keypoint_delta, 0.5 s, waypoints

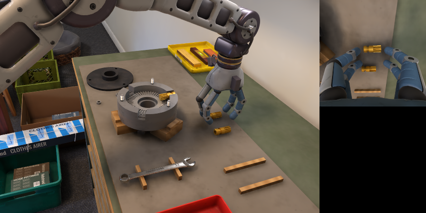R 182 442 629, 0 100 0, 94 0 35, 55, tips 18 -36 147, 18 35 147, -18 35 147, -18 -35 147. Base. Camera 483, 2 56 83, 100 -4 0

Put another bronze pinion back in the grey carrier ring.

R499514499515499506485499495t500508500i500494500m500494500r500506500
